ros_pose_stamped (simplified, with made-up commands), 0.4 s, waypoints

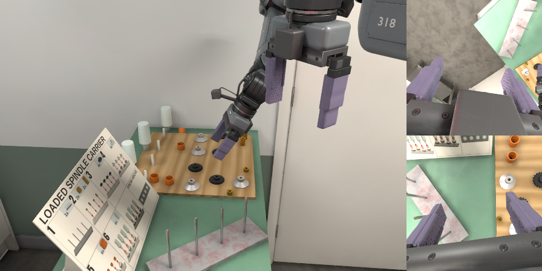R 264 -394 240, 46 -26 -85, -50 -87 0, 94. L 392 -3 538, 0 0 -100, 0 -100 0, 94. Base. Camera 757 310 738, -47 -74 -47, -84 54 -1
right_pose: {position: {x: 0.2637, y: -0.3939, z: 0.2397}, orientation: {x: 0.930, y: -0.247, z: 0.264, w: 0.070}}
right_gripper: {position: 0.0940}
left_pose: {position: {x: 0.3921, y: -0.0029, z: 0.5378}, orientation: {x: -1.000, y: 0.000, z: 0.000, w: 0.000}}
left_gripper: {position: 0.0940}
base: {forward: 0.0000, left: 0.0000, turn_left: 0.000}

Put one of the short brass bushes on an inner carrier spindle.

right_pose: {position: {x: 0.2488, y: -0.4013, z: 0.2055}, orientation: {x: 0.891, y: -0.366, z: 0.250, w: 0.099}}
right_gripper: {position: 0.0768}
left_pose: {position: {x: 0.3920, y: -0.0026, z: 0.5377}, orientation: {x: -1.000, y: 0.000, z: 0.000, w: 0.000}}
base: {forward: 0.0001, left: 0.0002, turn_left: 0.000}
